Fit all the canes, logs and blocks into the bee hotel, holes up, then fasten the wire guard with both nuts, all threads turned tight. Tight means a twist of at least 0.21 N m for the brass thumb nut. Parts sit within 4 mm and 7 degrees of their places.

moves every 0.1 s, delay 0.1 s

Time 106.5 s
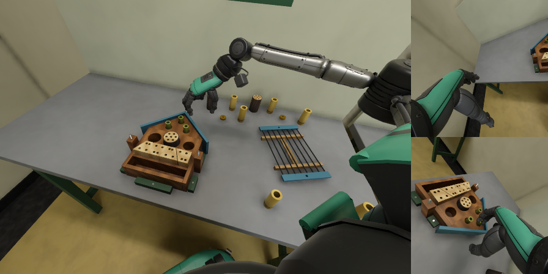C548 R502589366501600506400501494058t515510624i524583625m506583625r490540566l478539559e591535316 L384525275500600500531500405096t515512623i521394624m504394625r487393622l472396602e381525182 E472543

R556500540504514499500
R556499541505514500500
R556500541505514500500
R556500541505514500500
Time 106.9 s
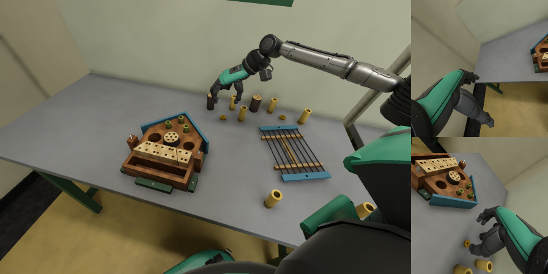C548 R525589384502599511401501514058t515510624i524583625m506583625r490540566l478539559e598535311 L384525275500600500531500405096t515512623i521394624m504394625r487393622l472396602e381525182 E472543

R556500541505513501500e503497497
R555501540505512501500
R554503540504511501500
R546510534503510500500
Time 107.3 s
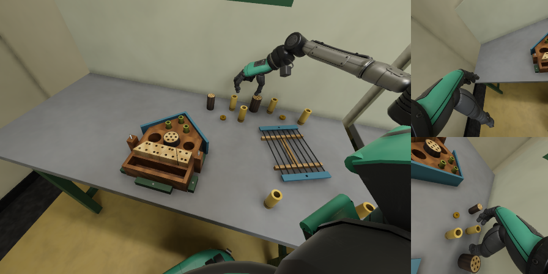C548 R548589401504598517405498532058t515510624i524583625m506583625r490540566l478539559e599534310 L384525275500600500531500405096t515512623i521394624m504394625r487393622l472396602e381525182 E472543

R536518526503507500500
R522520516502504500500
R510517508
R502510502
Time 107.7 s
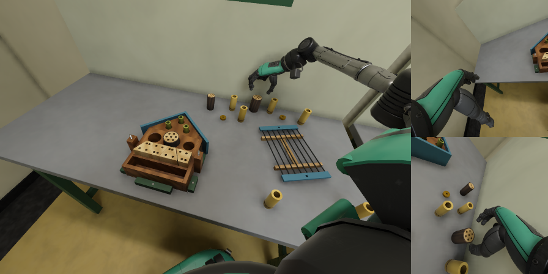C548 R564595412505598520409496541058t515510624i524583625m506583625r490540566l478539559e594537313 L384525275500600500531500405096t515512623i521394624m504394625r487393622l472396602e381525182 E472543

R499506500
hold
hold
R500500500
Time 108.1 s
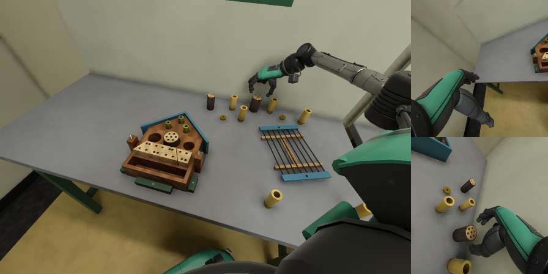C548 R564598413505598520409496542058t515510624i524583625m506583625r490540566l478539559e593539314 L384525275500600500531500405096t515512623i521394624m504394625r487393622l472396602e381525182 E472543

hold
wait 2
R499505499t500503500i500499500m500499500
R498512498t500507500i500497500m500497500r500500499l501500499
R498517499t500501500i500499500m500499500r500500501l501500500
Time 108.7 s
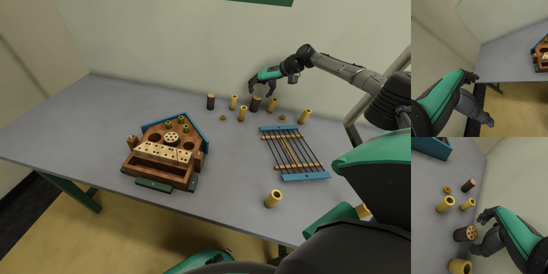C548 R564600413505598520409496542056t515512624i524583625m506583625r490540566l478539559e593539314 L384525275500600500531500405096t515512623i521394624m504394625r487393622l472396602e381525182 E472543

R499517500t500505500i500497500m500497500r500500499
R500514500500500499500t500501500r500500501
R500510499t500503500
Rt500508499i500495500m500495499r500500499l500500499
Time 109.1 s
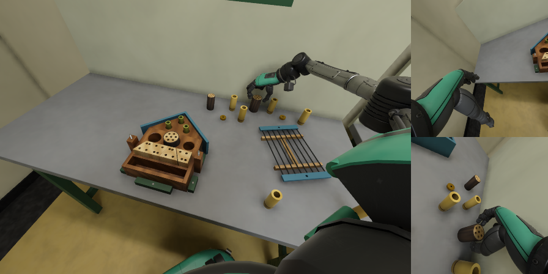C548 R563606412506598520409497542049t515516624i524580625m506580625r490540566l479539559e592541315 L384525275500600500531500405096t515512623i521394624m504394625r487393622l472396602e381525182 E472543

R500501500t500501500i500499500m500499500r499500500l500500501
Rt500498500i500499500m500499500r500500501
Rt500502501i500496500m500496501r500500501
Rt500504500i500495500
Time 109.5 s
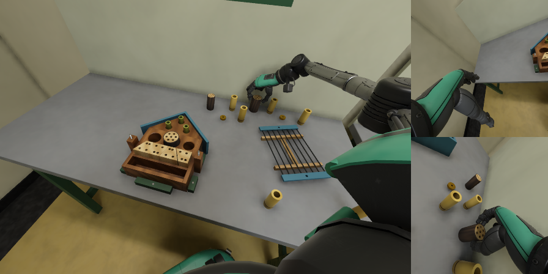C548 R563607412506598520409497542045t515518624i524578625m506577625r490540566l479539560e592542315 L384525275500600500531500405096t515512623i521394624m504394625r487393622l472396602e381525182 E472543

Ri500495500m500495500
Rt500501500i500495500m500499500
Rt500506499i500497500m500497499r500500499l500500499
Rt501513498i499496499m500494498r500500497l500500497
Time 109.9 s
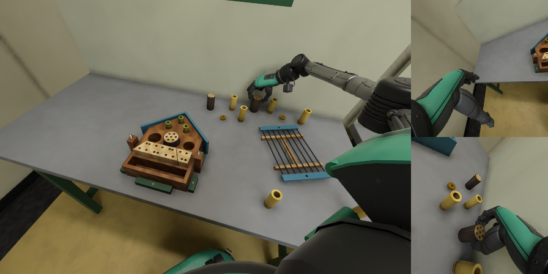C548 R563607412506598520409497542039t515520625i524573626m506574626r490540566l479539560e592542315 L384525275500600500531500405096t515512623i521394624m504394625r487393622l472396602e381525182 E472543

Rt501518496i499494498m500492497
Ri499493498r500500497l501500497
Rt501517496i499491498m500491498r500500497l501501498
Rr500500497l501501498
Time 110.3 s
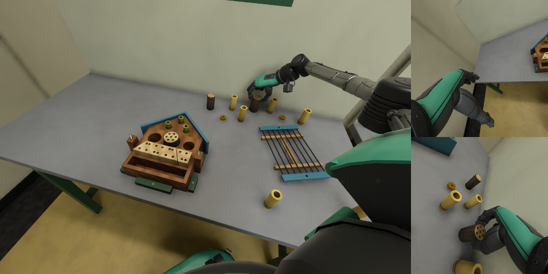C548 R563607412506598520409497542036t515522624i524573625m506573625r490540563l479540557e592542315 L384525275500600500531500405096t515512623i521394624m504394625r487393622l472396602e381525182 E472543

Rr500500497l500500498
hold
Rr500501497l500500498
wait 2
R500493500r500501498l500501498
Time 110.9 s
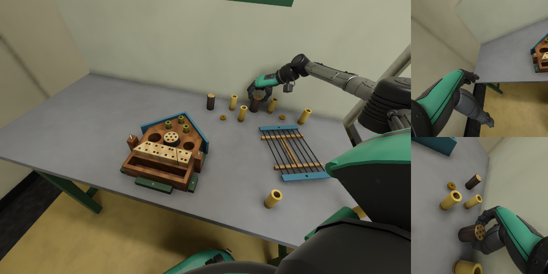C548 R563607412506598520409497542036t515522624i524573625m506573626r490541558l479540553e592542315 L384525275500600500531500405096t515512623i521394624m504394625r487393622l472396602e381525182 E472543

R500484500
R500466500
R499451499r499501499l500501499e508482496
R493441495500501500500e511479493
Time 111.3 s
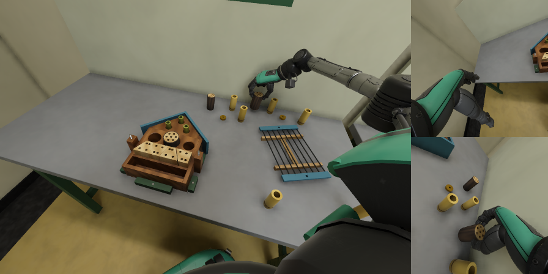C548 R563600412506598520409497542036t515522624i524573625m506573626r490542557l478541551e593540314 L384525275500600500531500405096t515512623i521394624m504394625r487393622l472396602e381525182 E472543

R483442489500502500500
R466458479500503500500
R451476471500504500500
R441491466499505501500
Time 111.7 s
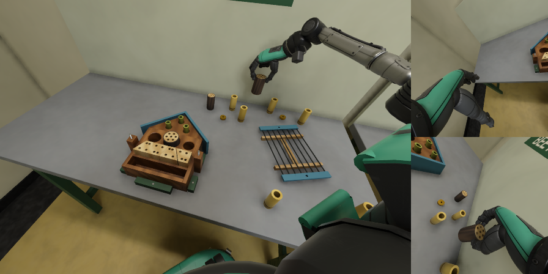C548 R557579408506598520410497544036t515522624i524573625m506573626r490542556l478542551e599532310 L384524275500600500531500405096t515512623i521394624m504394625r487393622l472396602e381525182 E472543

R439497464499505501500
R438500464499505501500
R438500464500506500500
R438500464500506501500e490497510
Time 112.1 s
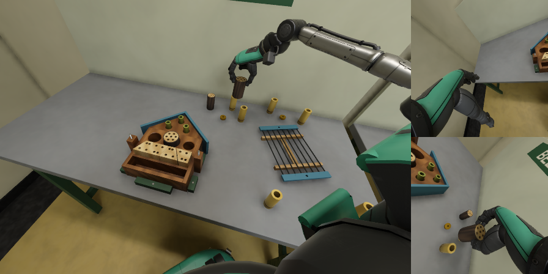C548 R533577394508598520414497550036t515522624i524573625m506573626r490542556l478542551e601532308 L384524275500600500531500405096t515512623i521394624m504394625r487393622l472396602e381525182 E472543

R438500464499507501500
R439499464499507501500
R439500464499507500500
R439499464500506500500
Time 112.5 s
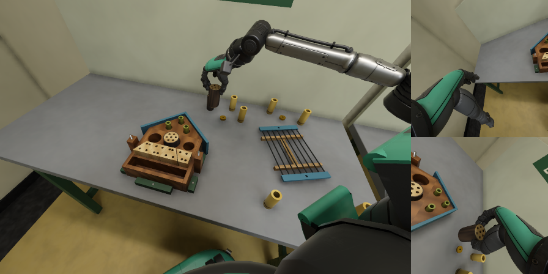C548 R508577379509598519419497558036t515522624i524573625m506573626r490542556l478542551e595532313 L384525275500600500531500405096t515512623i521394624m504394625r487393622l472396602e381525182 E472543

R439500464500506500500e462499525
R439500464500506501500e454497525
R439500464500506501500e449498523
R440503465500505500500e445500520
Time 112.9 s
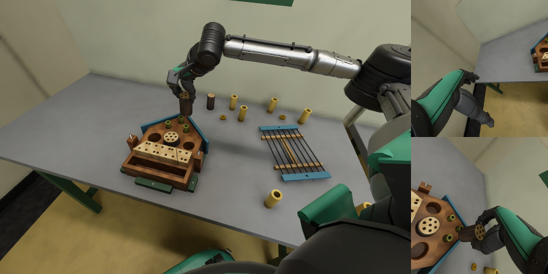C548 R483577364511598518424497565036t515522624i524573625m506573626r490542556l478542551e580531323 L384525275500600500531500405096t515512623i521394624m504394625r487393622l472396602e381525182 E472543

R445509467500505500500e445503515
R459520475e457508509
R475527485500502500500
R491526494
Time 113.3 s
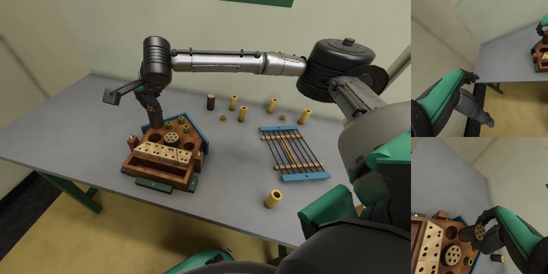C548 R461581352512598518428496570036t515522624i524573625m506573626r490542556l478542551e559533330 L384525275500600500531500405096t515512623i521394624m504394625r487393622l472396602e381525182 E472543

R498515498
R501508500500500501500
R500504500
hold
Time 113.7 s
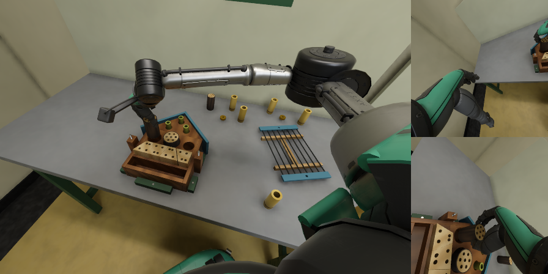C548 R459589350512598517429496570036t515522624i524573625m506573626r490542556l478542551e556536330 L384525275500600500531500405096t515512623i521394624m504394625r487393622l472396602e381525182 E472543

R500501500
hold
hold
hold
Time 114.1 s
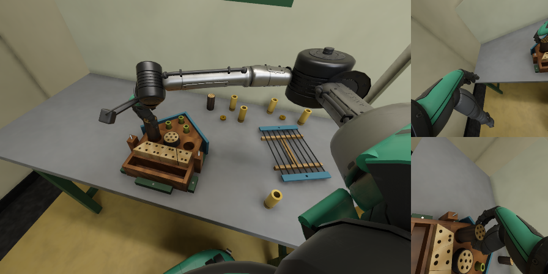C548 R459589350512598517429496570036t515522624i524573625m506573626r490542556l478542551e556537330 L384525275500600500531500405096t515512623i521394624m504394625r487393622l472396602e381525182 E472543

hold
R500501499501500499500
R499504499501500498500
R499508499
R500513500
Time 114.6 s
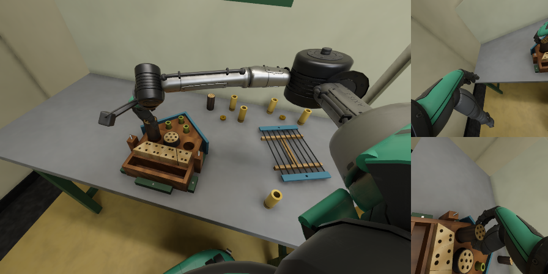C548 R458590350513597518429497570036t515522624i524573625m506573626r490542556l478542551e555537330 L384525275500600500531500405096t515512623i521394624m504394625r487393622l472396602e381525182 E472543

R501519500
R500524500
R500525499e497509499
R500522500e497505500
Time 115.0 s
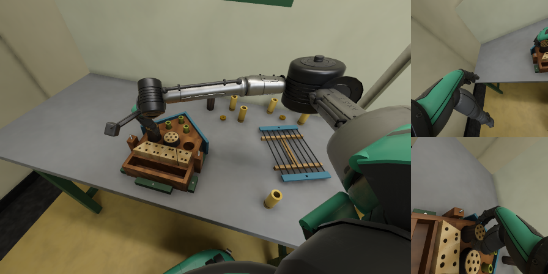C548 R458599350514597518429497570036t515522624i524573625m506573626r490542556l478542551e554540329 L384525275500600500531500405096t515512623i521394624m504394625r487393622l472396602e381525182 E472543

R500516500e498504500
R500509500e499506499
R500503499e499503499
hold
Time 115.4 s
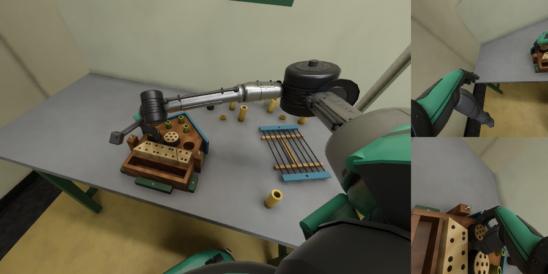C548 R458605350514597518429497570036t515522624i524573625m506573626r490542556l478542551e554542329 L384525275500600500531500405096t515512623i521394624m504394625r487393622l472396602e381525182 E472543

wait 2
Rt501512497i500494499m500493498r500501500
Rt500504500i500498500m500498500r500501500
Rt500499500i500501500m500501500r500499500
Rt500499500r500499500
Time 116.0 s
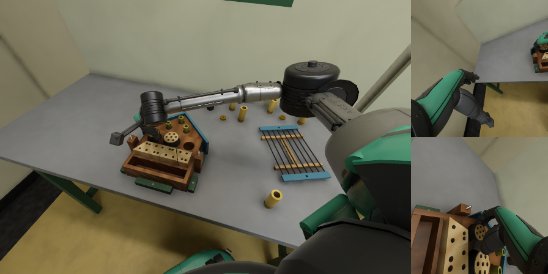C548 R458605350514597518429497570037t515521624i524573625m506573626r490543556l478542551e554543329 L384525275500600500531500405096t515512623i521394624m504394625r487393622l472396602e381525182 E472543

Rt500499500i500502500m500502500
Rt500498500i500503500m500502500
Rt500495500i500505500m500505500r500500501l500499501
Rm500504500r500498503
Ri500502500r500499506l501498505
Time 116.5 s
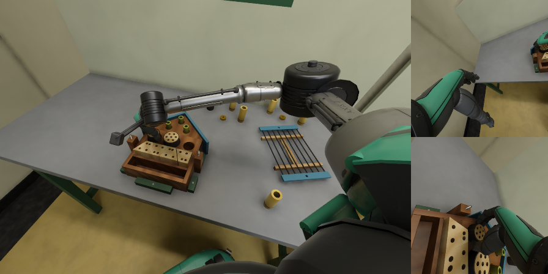C548 R458605350514597518429497570044t515518625i524577625m506577626r490542556l478542551e554543329 L384525275500600500531500405096t515512623i521394624m504394625r487393622l472396602e381525182 E472543

Rl501499503
R500499500r500500503l501499506
R500493500r500500502
R500484499r500500502l500499504
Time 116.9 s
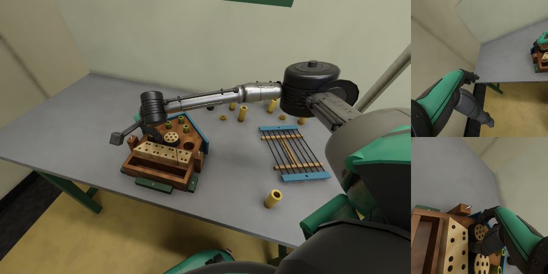C548 R458605350514597518429497570049t515515625i524579625m506579626r490541562l478540555e554543329 L384525275500600500531500405096t515512623i521394624m504394625r487393622l472396602e381525182 E472543

R500470499r500500502l500500502
R500460499r500500502
R501458500r500500502e501481502
R501463500e501482501
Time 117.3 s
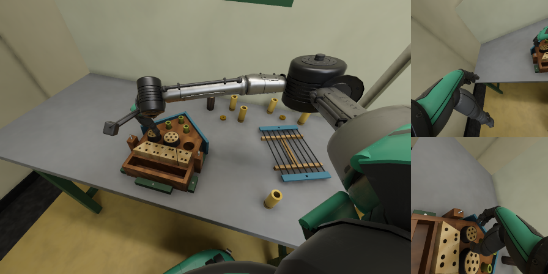C548 R458594350513597518429497570049t515515625i524579625m506579626r490540565l478539559e555539330 L384525275500600500531500405096t515512623i521394624m504394625r487393622l472396602e381525182 E472543

R500474500m500499499
R500483500
hold
R500497500
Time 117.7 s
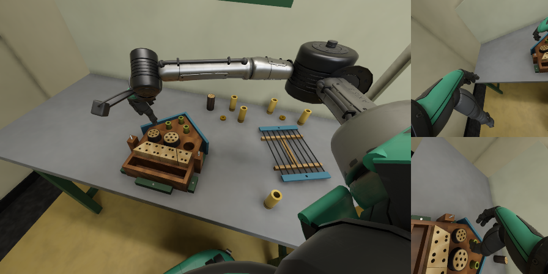C548 R458583350514597518429497570049t515515625i524579625m506578625r490540566l478539560e555534330 L384525275500600500531500405096t515512623i521394624m504394625r487393622l472396602e381525182 E472543

hold
hold
B500503495
B501513481
B502526463
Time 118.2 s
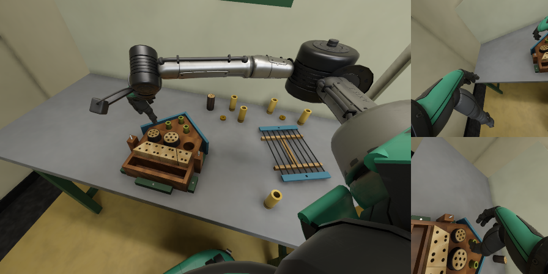C548 R458582350514597518429497570049t515515625i524579625m506578625r490540566l478539560e555533330 L384525275500600500531500405096t515512623i521394624m504394625r487393622l472396602e381525182 E472543

B502535450
B502535451
B502526463
B501512482
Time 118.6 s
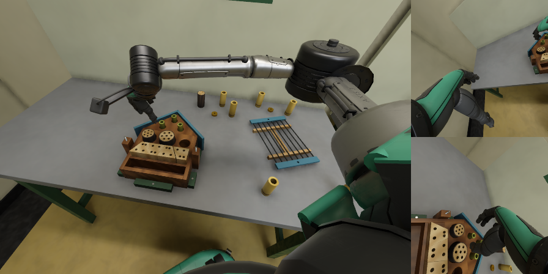C547 R459582350514597518429497570049t515515625i524579625m506578625r490540566l478539560e556533330 L384525275500600500531500405096t515512623i521394624m504394625r487393622l472396602e382525183 E472543

hold
hold
R504499501500500500500
hold
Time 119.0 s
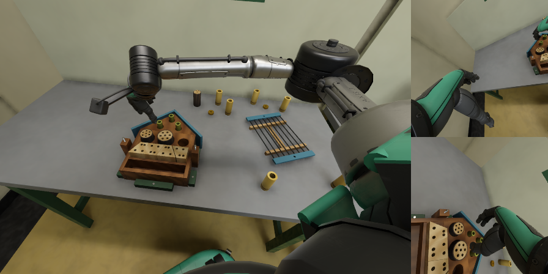C548 R458582349513597518429497570049t515515625i524579625m506578625r490540566l478539560e554533329 L384525275500600500531500405096t515512623i521394624m504394625r487393622l472396602e381525182 E472543

hold
hold
hold
hold
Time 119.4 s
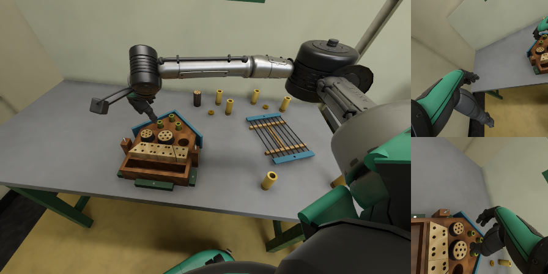C547 R459582350514597518429497570049t515515625i524579625m506578625r490540566l478539560e556533330 L384525275500600500531500405096t515512623i521394624m504394625r487393622l472396602e382525182 E472543

hold
hold
R503500507500501500500i500501500m500501500
R509501517500503501500
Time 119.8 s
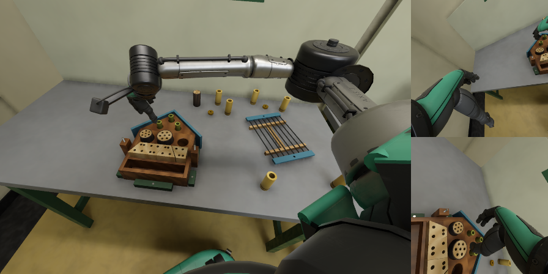C548 R458582350514597518429497570049t515515625i524579625m506578625r490540566l478539560e555533330 L384525275500600500531500405096t515512623i521394624m504394625r487393622l472396602e381525182 E472543

R518503533499506503500
R525504546498509504500
R530505557497512505500
R532506561497513506500e516502497
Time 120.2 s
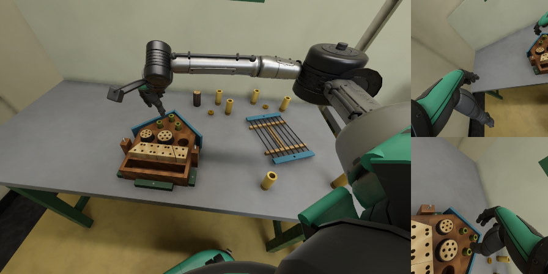C548 R465583362512598516435496576050t515515625i524579625m506579625r490540566l478539560e560535329 L384525275500600500531500405096t515512623i521394624m504394625r487393622l472396602e381525182 E472543

R532506562497514506500e510501498
R532505562496515506500e504502499
R532505562496516506500e498503500
R533506562496516505500e491503502
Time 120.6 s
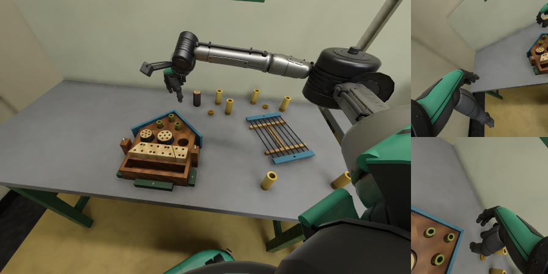C548 R477586387507599508451496587050t515515625i524580625m506579625r490540566l478539560e565536328 L384525275500600500531500405096t515512623i521394624m504394625r487393622l472396602e381525182 E472543

R531509560497514504500e485504503
R529512556497512504500
R523518545498509503500
R516523531499507502500
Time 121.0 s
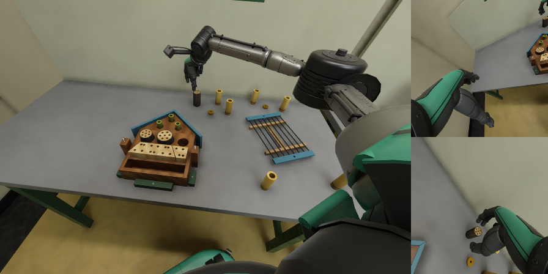C548 R490589411502600501470499595050t515515625i524580625m506579625r490540566l478539560e559537329 L384525275500600500531500405096t515512623i521394624m504394625r487393622l472396602e381525182 E472543

R508521515
R502514505
R499508500
R499504500
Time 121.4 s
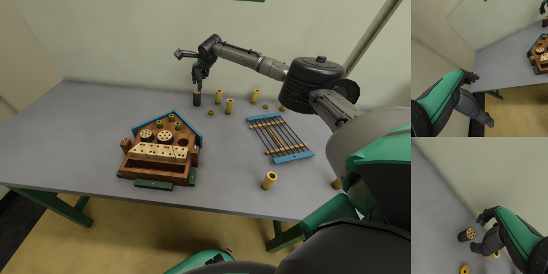C548 R494597419500600500476500597050t515515625i524580625m506579625r490540566l478539560e554541329 L384525275500600500531500405096t515512623i521394624m504394625r487393622l472396602e381525182 E472543

R499502500
hold
hold
hold
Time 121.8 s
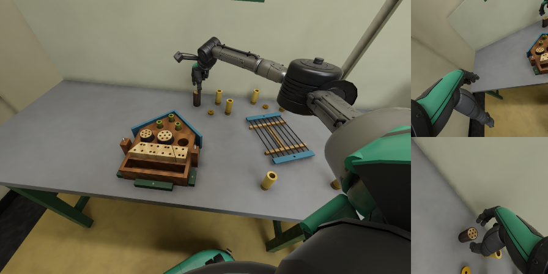C548 R494598420500600500476499597050t515515625i524580625m506579625r490540566l478539560e553541329 L384525275500600500531500405096t515512623i521394624m504394625r487393622l472396602e381525182 E472543

R499505500499500500500t500502500i500499500
R498511500t500507499i499497500m500497500r500500499l501500499
R498516500t500503500i500496500m500496500r500500501l501500500
R500516500t500504500m500498500r500500499
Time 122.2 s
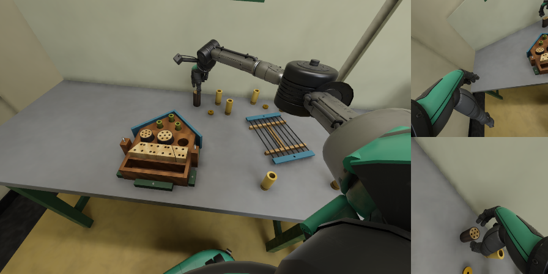C548 R493601420500600500476500597044t515518624i524578625m506578625r490540565l479539559e552542329 L384525275500600500531500405096t515512623i521394624m504394625r487393622l472396602e381525182 E472543

R500513500t500501500m500499500r500500501
R500509500t500502500i500499500m500499500
Rt500507499i499496500m500496500r500500499l500500499
Rt499500500i500499500m500500501r500499500l500499500
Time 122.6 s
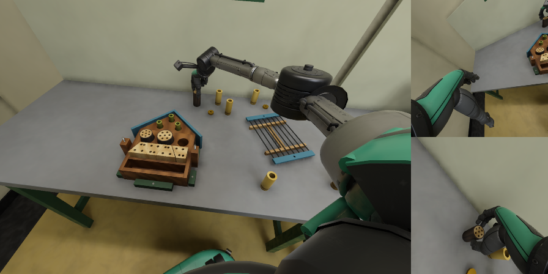C548 R493606420500600500476500597040t515520624i524575625m506576625r490540566l479539560e550545329 L384525275500600500531500405096t515512623i521394624m504394625r487393622l472396602e381525182 E472543

Rt500506499i500497500m500498500r500500499l500500499
Rt500500501m500498500r500500501l500500501
Rt500503500i500495500m500495500
Rt500502500i500495500m500495500
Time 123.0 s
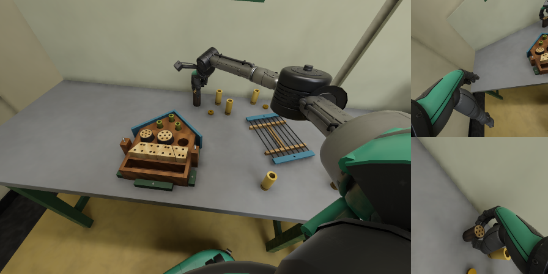C548 R493606420500600500476500597033t515524624i524572625m506573625r490540566l479539559e550545329 L384525275500600500531500405096t515512623i521394624m504394625r487393622l472396602e381525182 E472543

Rt500504500i500495500m500495500
Rt500502500i500499500m500499500
Rt501509498i499497499m500497499r500500498l500500498
Rt501515496i499495498m500495497r500500497
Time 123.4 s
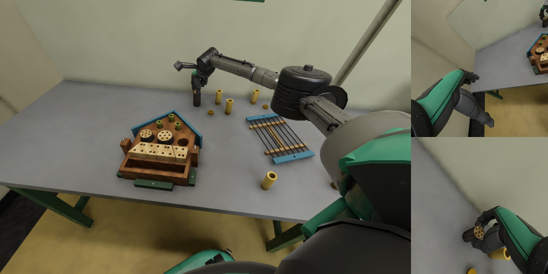C548 R493606420500600500476500597030t515524625i524569626m506570626r490540566l479539560e550545329 L384525275500600500531500405096t515512623i521394624m504394625r487393622l472396602e381525182 E472543

Rt501516495i499493498m500493497l501500497
Rt501515496i499492498m500492497r500500497
Rr500500497l501501497
Rr500500497
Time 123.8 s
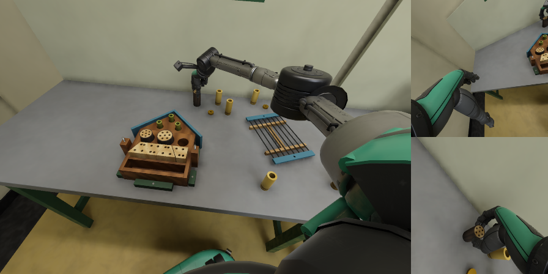C548 R493606420500600500476500597028t515526624i524569625m506570625r490540563l479539557e550545329 L384525275500600500531500405096t515512623i521394624m504394625r487393622l472396602e381525182 E472543

Rr500500497l500500498
Rr500500497l500500498
hold
Rr500501498l500501498
hold
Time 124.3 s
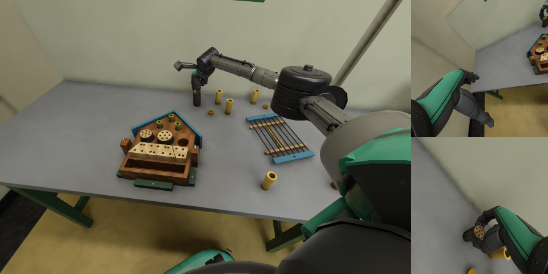C548 R493606420500600500476500597028t515526624i524569625m506570625r490540558l479540553e550545329 L384525275500600500531500405096t515512623i521394624m504394625r487393622l472396602e381525182 E472543

hold
R500493500r500501499l500501499
R500485500
R501468500
R501455498r499501499l500500499e509479503
